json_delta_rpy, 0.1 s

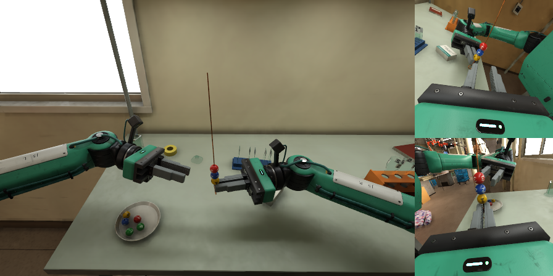R 472 -25 129, -18 98 -4, 98 18 4, 4. L 473 63 168, -26 -96 -14, -93 21 31, 27. Base. Head 1 35. Camera 143 1 501, 82 1 -57, 1 -100 0

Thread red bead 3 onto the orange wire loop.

{"right": {"grip": 0.00}, "left": {"position": {"x": -3.2, "y": 8.3, "z": -6.7}, "rotation": {"roll": 3.4, "pitch": -1.6, "yaw": 0.2}}}
